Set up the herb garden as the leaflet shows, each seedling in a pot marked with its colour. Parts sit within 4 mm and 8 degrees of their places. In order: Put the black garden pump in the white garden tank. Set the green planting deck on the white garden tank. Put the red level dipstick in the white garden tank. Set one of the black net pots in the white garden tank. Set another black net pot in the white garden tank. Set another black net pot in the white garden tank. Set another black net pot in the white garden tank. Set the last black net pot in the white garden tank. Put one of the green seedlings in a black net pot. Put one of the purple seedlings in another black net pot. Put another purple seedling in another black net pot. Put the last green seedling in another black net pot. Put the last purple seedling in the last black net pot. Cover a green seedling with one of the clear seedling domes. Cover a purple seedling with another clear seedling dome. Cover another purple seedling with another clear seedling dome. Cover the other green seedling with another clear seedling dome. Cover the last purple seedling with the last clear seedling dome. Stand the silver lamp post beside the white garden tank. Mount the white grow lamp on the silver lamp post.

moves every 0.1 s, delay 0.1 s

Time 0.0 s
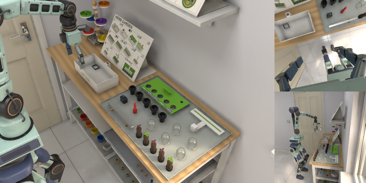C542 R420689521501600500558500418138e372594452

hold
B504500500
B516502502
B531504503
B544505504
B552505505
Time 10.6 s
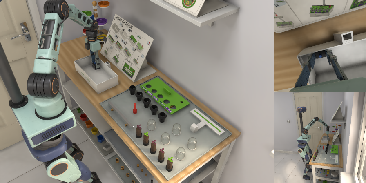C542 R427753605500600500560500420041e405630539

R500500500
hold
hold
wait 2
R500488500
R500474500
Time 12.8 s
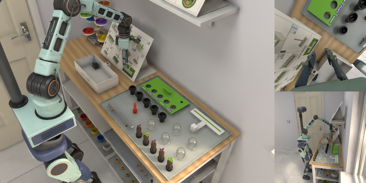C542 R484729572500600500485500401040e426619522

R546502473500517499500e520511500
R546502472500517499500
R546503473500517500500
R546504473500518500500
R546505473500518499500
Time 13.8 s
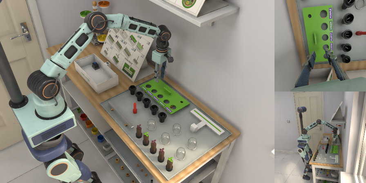C542 R535734542500600499427499432040e457640517

R520509488500508499500
R509504495
R503500499500501499500
hold
hold
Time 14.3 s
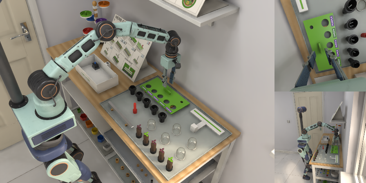C542 R542737538500600499420499440040e461645515

R500509498
R501518497501501499500
R501525498
R500526499500501500500
R500522500
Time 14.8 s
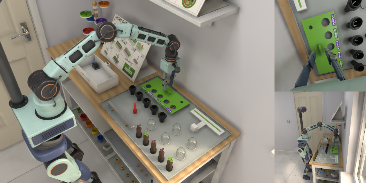C542 R543745537500600500419500441040e463648516

R500516500
R500510500
R500507500
hold
hold
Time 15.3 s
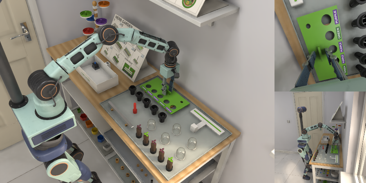C542 R543752537500600500419500441040e464651516

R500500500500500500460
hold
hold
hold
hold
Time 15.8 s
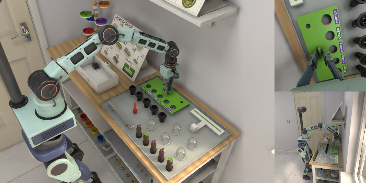C542 R543752537500600500419500441008e464651516

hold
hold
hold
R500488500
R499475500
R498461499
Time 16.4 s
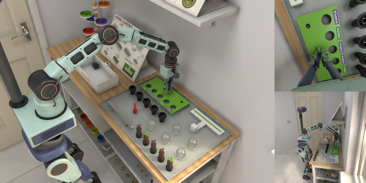C542 R543749537500600500419500441008e463648516

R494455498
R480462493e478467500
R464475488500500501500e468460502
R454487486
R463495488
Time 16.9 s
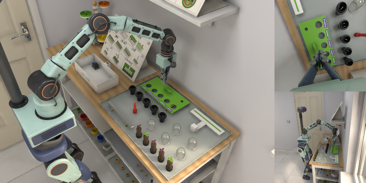C542 R531731534500600501419501441000e449629515

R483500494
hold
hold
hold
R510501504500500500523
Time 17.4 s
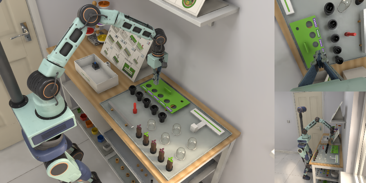C542 R524730531500600500419500441000e446626515

R522503509500499500540
R533510513
R537516514
R530516512
R521512508
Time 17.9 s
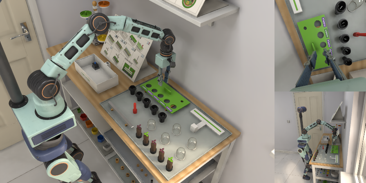C542 R540736537499600500420499440040e459642516

R511505504501499499500
hold
hold
hold
R500509500
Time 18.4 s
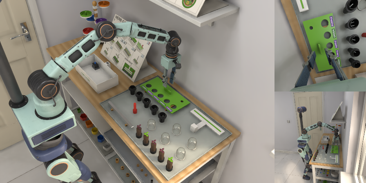C542 R543737538500600500420500440040e462645515

R500518500500501500500
R500525500
R500525500
R500521500
R500515500
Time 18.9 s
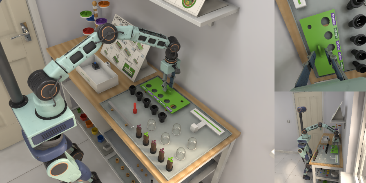C542 R543748538500600500420500440040e463650516

R500510500
R500507500
hold
hold
R500500500500500500460
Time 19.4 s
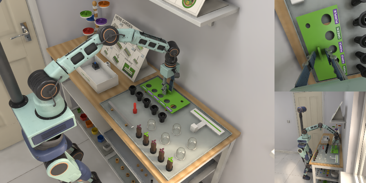C542 R543752538500600501420500440040e464652516

hold
hold
hold
hold
hold
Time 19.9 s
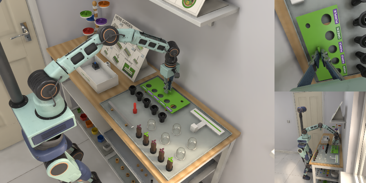C542 R543752538500600500420500440008e464652517

hold
hold
R500488500
R500475500
R498461499499500499500
R494455498
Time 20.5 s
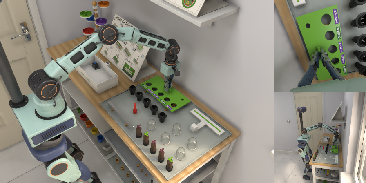C542 R543745538500600500420500440007e462646516

R479462493
R464474487
R454486484e463459501
R451494483
R451499485
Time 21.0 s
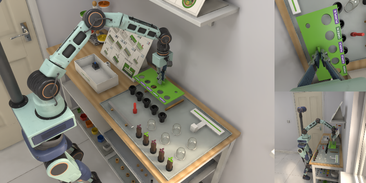C542 R526730532502600500420501440007e445625515

R449499488
R449498495
R449499503
R450500512
R452500520
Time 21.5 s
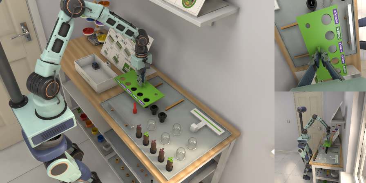C542 R496730531501600500420501440007e426611511

R456499527
R459500531
R461500534
R462500536
R462500536
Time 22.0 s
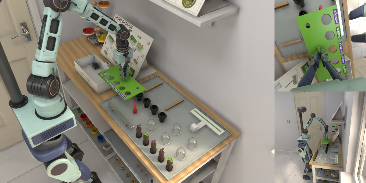C542 R475730546501600499420500440007e412608512

R462500535
R462500535
R461500535
R461500535
R462500534
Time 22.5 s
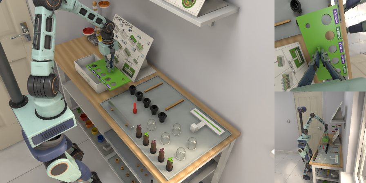C542 R451731567501600499420500440007e402609517

R463501534e481507512
R466502531e482508512
R474502523
R483500515
R492500508
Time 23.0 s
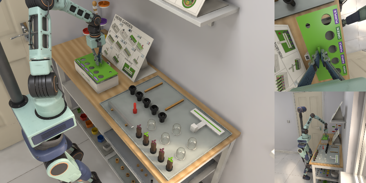C542 R435732581501600499420500440007e393612522

hold
hold
R500499499
hold
hold
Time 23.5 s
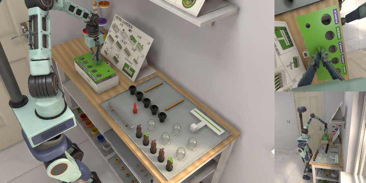C542 R434732582500600500420500440007e393613522

R502503504
R504508507
R503509506
R502506503
R500505501
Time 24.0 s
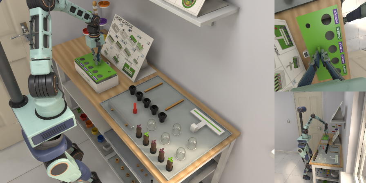C542 R435735584500600500420500440007e394615525

R500506500
R500507500
R500506500
R500506500
R500505499
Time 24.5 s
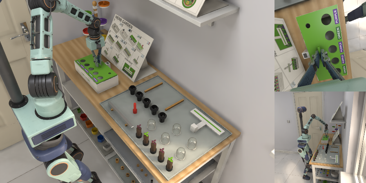C542 R435739584500600500420500440007e395617527

hold
R500500500
hold
R500500500
hold
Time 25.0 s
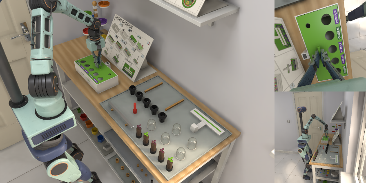C542 R435740584500600500420500440007e395617527

hold
R500500500500501500522
hold
R500500500499500499500
hold
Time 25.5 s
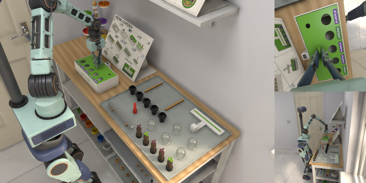C542 R435740584500600500419500441023e395617527

hold
hold
hold
hold
R500488500
R501476498501500501503
